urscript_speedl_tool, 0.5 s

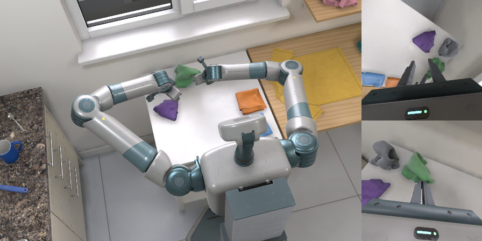R -40 1661 1275, -29 80 53, 88 0 48, 5. L -164 1555 1094, 10 93 36, -75 -17 64, 45. Base. Camera 2536, -7 85 52, 100 8 0

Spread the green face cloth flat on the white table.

speedl(in_tool([0.035, 0.025, -0.162, -0.09, -0.26, 0.22]), a=5) # right
rq_move(245) # right
speedl(in_tool([0.001, -0.008, -0.005, 0.00, -0.15, -0.01]), a=5) # left
rq_move(166) # left
set_base([0.000, 0.000, 0.000])
